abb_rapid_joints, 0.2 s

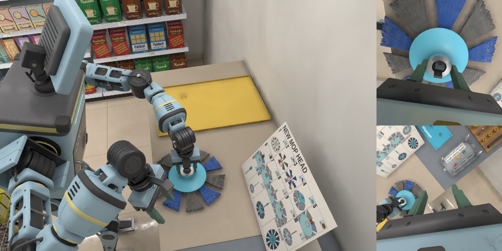R joints 135 73 -89 111 -90 104 -121, 436 -423 356, 32 -14 -94, -39 -92 0, 60. L joints 104 -12 -106 54 -83 77 157, 506 -104 63, 0 0 -100, 100 3 0, 56. Torso joints 479. Base. Camera 507 -802 1073, 2 69 -73, 100 -8 -5
T_ROB_R: MoveAbsJ [134.9,72.7,-88.9,110.9,-89.7,103.8,-121.0], vmax, fine, tool0;
T_ROB_R: g_MoveTo 60.3;
T_ROB_L: MoveAbsJ [104.0,-12.0,-105.5,53.5,-82.9,76.7,156.6], vmax, fine, tool0;
T_ROB_L: g_MoveTo 56.4;
Set_torso [479.3];
Set_base [0.0,0.0,0.0];

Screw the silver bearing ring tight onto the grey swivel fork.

T_ROB_R: MoveAbsJ [135.1,72.6,-88.8,110.7,-89.6,103.9,-121.0], vmax, fine, tool0;
T_ROB_L: MoveAbsJ [103.7,-12.0,-105.8,54.0,-83.7,76.2,151.9], vmax, fine, tool0;
T_ROB_L: g_MoveTo 48.5;
Set_base [0.1,0.1,0.0];
